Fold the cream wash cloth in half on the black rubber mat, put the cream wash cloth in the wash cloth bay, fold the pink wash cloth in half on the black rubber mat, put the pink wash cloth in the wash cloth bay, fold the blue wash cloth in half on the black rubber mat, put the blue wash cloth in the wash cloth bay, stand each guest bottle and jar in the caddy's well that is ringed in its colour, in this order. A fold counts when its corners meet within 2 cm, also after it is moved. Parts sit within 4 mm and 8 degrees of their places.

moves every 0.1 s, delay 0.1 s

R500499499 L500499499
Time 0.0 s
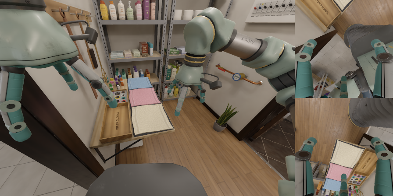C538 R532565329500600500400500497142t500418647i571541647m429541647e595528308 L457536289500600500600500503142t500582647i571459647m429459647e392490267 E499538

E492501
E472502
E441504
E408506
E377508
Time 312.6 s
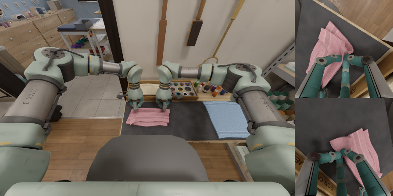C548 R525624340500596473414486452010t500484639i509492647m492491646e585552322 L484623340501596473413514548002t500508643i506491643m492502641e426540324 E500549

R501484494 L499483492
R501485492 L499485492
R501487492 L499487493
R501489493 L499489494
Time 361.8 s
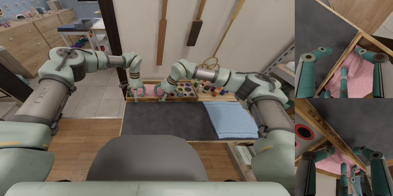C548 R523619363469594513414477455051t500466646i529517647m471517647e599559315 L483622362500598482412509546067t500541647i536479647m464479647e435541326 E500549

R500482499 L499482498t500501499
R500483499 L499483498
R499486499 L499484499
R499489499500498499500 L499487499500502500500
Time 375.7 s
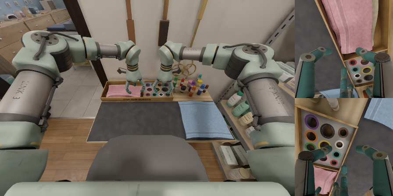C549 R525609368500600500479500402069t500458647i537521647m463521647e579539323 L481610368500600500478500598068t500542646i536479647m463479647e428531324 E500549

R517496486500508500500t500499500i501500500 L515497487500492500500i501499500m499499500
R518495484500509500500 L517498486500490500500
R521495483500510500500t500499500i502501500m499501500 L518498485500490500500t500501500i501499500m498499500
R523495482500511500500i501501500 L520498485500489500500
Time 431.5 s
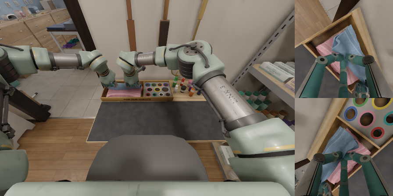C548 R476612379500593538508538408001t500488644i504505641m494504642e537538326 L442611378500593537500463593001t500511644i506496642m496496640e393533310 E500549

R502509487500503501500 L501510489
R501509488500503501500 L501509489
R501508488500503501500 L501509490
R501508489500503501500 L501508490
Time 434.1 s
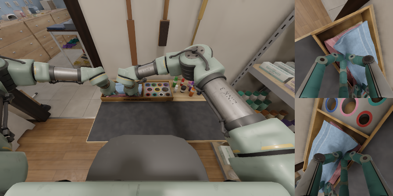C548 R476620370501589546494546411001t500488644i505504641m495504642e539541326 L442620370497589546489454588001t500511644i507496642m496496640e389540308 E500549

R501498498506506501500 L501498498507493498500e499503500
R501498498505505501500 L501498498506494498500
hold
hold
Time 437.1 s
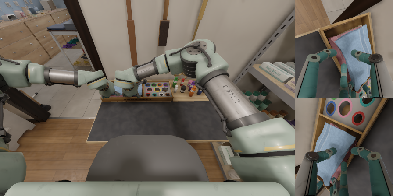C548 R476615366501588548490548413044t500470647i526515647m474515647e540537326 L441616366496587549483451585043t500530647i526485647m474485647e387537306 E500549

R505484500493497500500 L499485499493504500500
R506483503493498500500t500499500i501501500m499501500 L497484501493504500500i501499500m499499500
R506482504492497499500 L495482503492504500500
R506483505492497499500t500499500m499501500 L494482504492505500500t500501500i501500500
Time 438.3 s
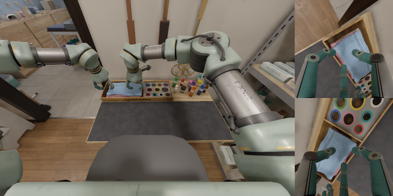C548 R482604373500597526498526403049t500468647i528516647m472516647e544532326 L434604372500596527496473596049t500532647i528484647m472484647e389528305 E500549

R512493515495498500500 L489492516494502501500
R512494515495499500500 L489493516495502501500
R512495514496499500500 L490494516496502501500
R511496513497499500500 L491495514497501501500
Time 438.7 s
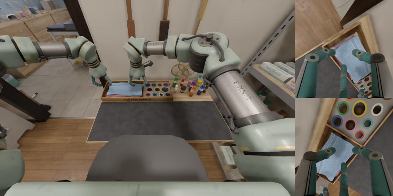C548 R486602378500598520500520402049t500468647i529517647m472516647e544533326 L430602377500598521498479598049t500533647i528483647m472484647e392528307 E500549

R509497511497499500500 L492496512497501501500
R507498508 L494497508
hold
hold
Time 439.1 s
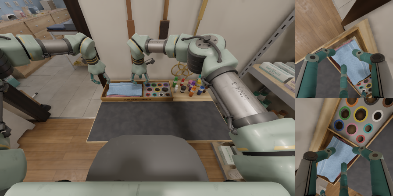C548 R488602381500598518501518402049t500468647i529517647m472516647e543534326 L428602381499598518499482598049t500533647i528483647m472484647e395528309 E500549

L501498499500500500500
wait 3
R502499499
R504499499 B500499502
R506499500500501500500 B500499505
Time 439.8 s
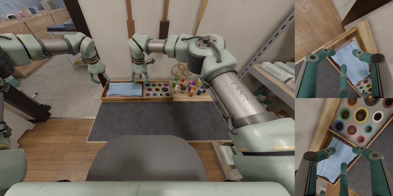C548 R488602381500598518501518402049t500468647i529517647m472516647e543534326 L428602381500598518499482598049t500533647i528483647m472484647e395528309 E500549

R508498500 B499498507
R509498500500502500500 B499498508
R510498500500503500500 B499497510
R513498500 B499497512
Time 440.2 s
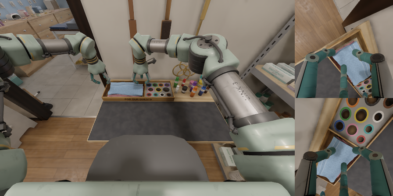C549 R490602381500598518500518402049t500468647i529517647m472516647e544534326 L427601380499598518499482598049t500533647i528483647m472484647e394528308 E500549

R515499501500503500500 B498497514
R517499501500504500500 B498496515
R518499501500504500500 B498496517
R519498501500505500500 B499495518
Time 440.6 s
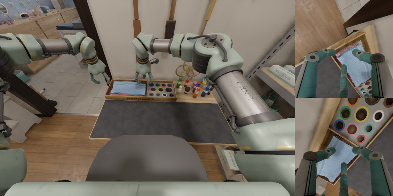C549 R494602382501598517496517402049t500468647i529517647m472516647e548533327 L426602380499598518498482598049t500533647i528483647m472484647e394528308 E500549

R522499502500505500500 B498495519
R522499502500505500500 B498495520
R524499501500505500500 B498495522
R524498501501506500500 B498494523
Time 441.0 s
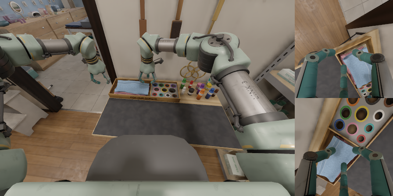C549 R498598379501598517492517402049t500468647i529517647m472516647e550529323 L424598375499598518497482598049t500533647i528483647m472484647e392525303 E500549

R525499500501506500500 B497494524
R528499500500506500500 B497494525
R528498499500506500500 B498493525
R528498500500507500500 B498493526
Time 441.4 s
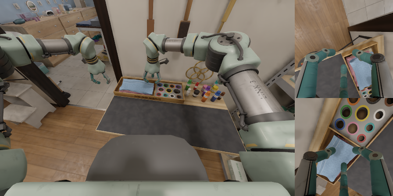C549 R505598380502598518486518403049t500468647i529517647m472516647e557529323 L424598375499598518497482598049t500533647i528483647m472484647e392525303 E500549

R529499500500507500500 B498493526
R529499499500507500500 B497494526
R528498498500506500500 B497493526
R528498497500506500500 B497494526
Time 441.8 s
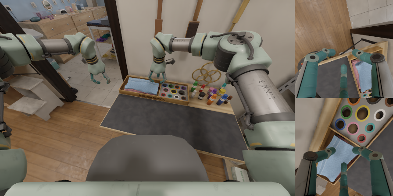C549 R514598380504598517479518404049t500468647i529517647m472516647e563528322 L424598375499598518497482598049t500533647i528483647m472484647e392525303 E500549

R528498497500507500500 B498493526
R529499497500507500500 B498494525
R528500496500507500500 B498493525
R528499496500506500500 B497494524
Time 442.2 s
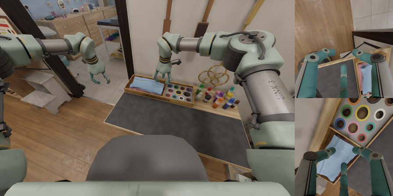C549 R526605383505598517470518406049t500468647i529517647m472516647e572535324 L426605380499598518498482598049t500533647i528483647m472484647e394532308 E500549

R525499495500506500500 B497494524
R525498495500506500500 B498494523
R523498494500505500500 B498494522
R523499495500505500500 B498495520
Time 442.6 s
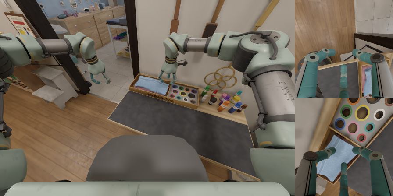C549 R533605382506598517464518408049t500468647i529517647m472516647e578534322 L426605380499598518498482598049t500533647i528483647m472484647e394532308 E500549

R522499495500505500500 B498496519
R519498495500505500500 B498496518
R517499495500504500500 B498496517
R516499495500504500500 B499496515
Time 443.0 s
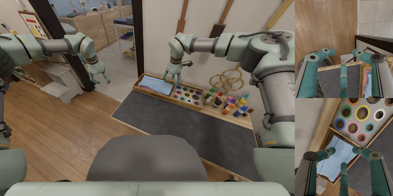C549 R538604384507598516460518410049t500468647i529517647m472516647e582532323 L425604383499598518498482598049t500533647i528483647m472484647e392531311 E500549

R515499495500503500500 B499496513
R514499496500503500500 B499497511
R511499496500503500500 B499497509
R509498496 B499498508
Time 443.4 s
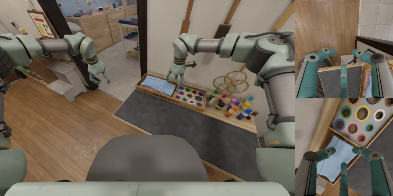C549 R543604383508598516456518412049t500468647i529517647m472516647e586532322 L426604383499598518499482598049t500533647i528483647m472484647e393531311 E500549

R507499497500502500500 B499499506
B499499504
R503499498
hold
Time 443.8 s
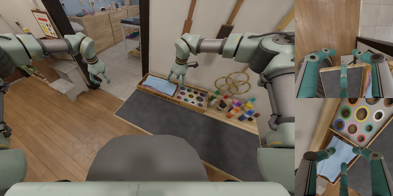C549 R547600378508598516455518413049t500468647i529517647m472516647e589528317 L428600379499598518499482598049t500533647i528483647m472484647e395527307 E500549

hold
hold
hold
E497500
E479499
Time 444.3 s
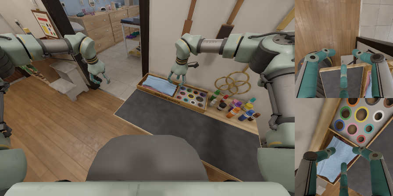C548 R546604382508598516454518413049t500468647i529517647m472516647e588532321 L427604384500598518499482598049t500533647i528483647m472484647e393531312 E500549

E448496
E414493
E390491
E386491
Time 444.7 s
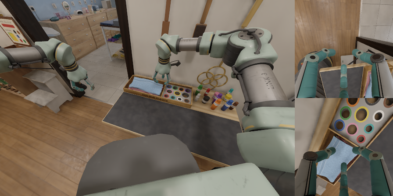C548 R525602383506598517468518407049t500468647i529517647m472516647e576530328 L407601366497598518484482597049t500533647i528483647m472484647e385528290 E484547

E403492
E436495
hold
hold
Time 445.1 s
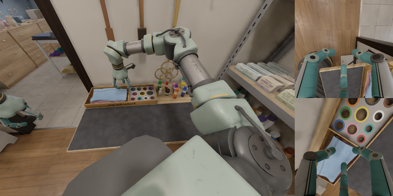C546 R461604378498598518509518402049t500468647i529517647m472516647e529532349 L359604314490598515446482582049t500533647i528483647m472484647e370531236 E465546

hold
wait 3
R506499500500503500500i499500500 L504498494
R510499500499505501500t500501500i499499500m501500500 L508498489
R517500500499509501500 L512497482
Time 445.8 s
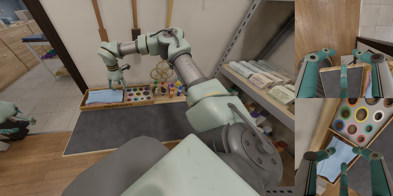C546 R456606378498598518512518402049t500468647i529517647m472516647e525534352 L357605310489598514443482580049t500533647i528483647m472484647e371532231 E464546

R521500500498512501500i498499499m502499499 L515497477
R525500501498514501500t500501500 L518496472
R527500501497516501500m502499499 L520496469
R530501501497517502500t500505499i495497499m506496499 L522497466
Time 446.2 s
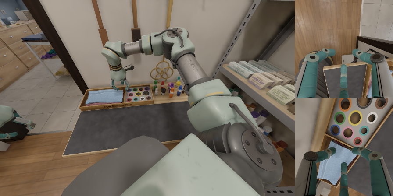C546 R462606378499599516499516401046t500469647i527516646m474516646e532534353 L362604303489598515443482580049t500533647i528483647m472484647e369530224 E464546

R532501501497519502500t500503500i498499500m502499500 L523497463
R535501502497520502500t500506498i493496498m507496498 L525497461
R536501502497521502500t500501501i499499501m500500501 L526496460
R536501502496521502500t500503499i496497499m504497499 L526496459
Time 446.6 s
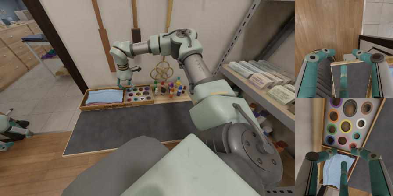C546 R472607379500599513479512403036t500474646i522513645m478513645e541535354 L369604292489598515443482580049t500533647i528483647m472484647e367529213 E464546

R536501502496521502500t500500501i501500501m498501501 L526496460
R536501502496520501500 L526496460
R535501501497520501500i501501501m499501501 L525496461e500499471
R533501501497519501500t500503499i496498499m505497499 L524497462e501499473
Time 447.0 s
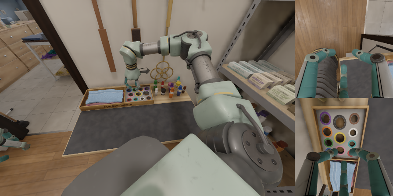C546 R483607379500600509457508410035t500474647i522513646m478513646e551536354 L376603279489598515443482580049t500533647i528483647m472484647e366529202 E464546

R531501501497518501500t500501500i499500500m501499500 L522497464
R529501501497517501500t500505498i495497498m505497498 L521497467
R526501501497515501500t500499501i501501501m499501501 L519497471t500499500i499501500
R522501501498513501500t500502499i497498499m504498499 L516497476
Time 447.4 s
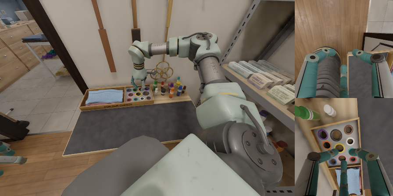C546 R492606379500600505441504419029t500477646i519511645m481511645e558536353 L383600267489598515442482580049t500533647i528483647m472484647e367528192 E464546

R518500501498510501500t500505498i493496497m507496497 L513498480
R512500500499507501500t500500501i501501501m498501501 L508498487
hold
Rt500496502 L502499497
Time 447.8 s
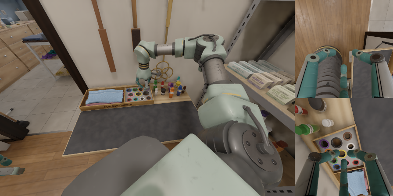C546 R497607379499600503432502426024t500479646i517510645m483510645e563537352 L386600261489598514442482580048t500532647i527484647m472484647e367529188 E464546

hold
Ri501500500 L501499499
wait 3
R499498499 L500499498
hold
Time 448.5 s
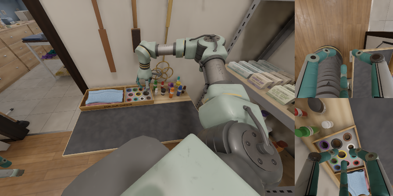C546 R497607379499600503432502427032t500476647i521512647m479512647e563537352 L387600261489598514442482580048t500532647i527484647m472484647e367529188 E464546

hold
L500499499
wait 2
R505499501500501500500m501500500
R509499503499502500500t500502499i499499499m502499499
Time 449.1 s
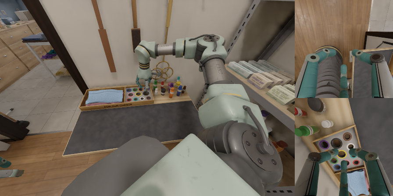C546 R497607379499600503432502427032t500476647i521512647m479512647e562537352 L386600260489598514442482580048t500532647i527484647m472484647e367529188 E464546

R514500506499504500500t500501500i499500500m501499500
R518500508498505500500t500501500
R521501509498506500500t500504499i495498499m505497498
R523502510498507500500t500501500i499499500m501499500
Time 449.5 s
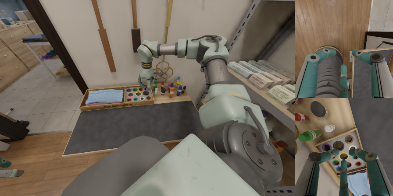C546 R501607382500600502428501430028t500478646i519511646m481511647e566538352 L386600260489598514442482580048t500532647i527484647m472484647e367529188 E464546

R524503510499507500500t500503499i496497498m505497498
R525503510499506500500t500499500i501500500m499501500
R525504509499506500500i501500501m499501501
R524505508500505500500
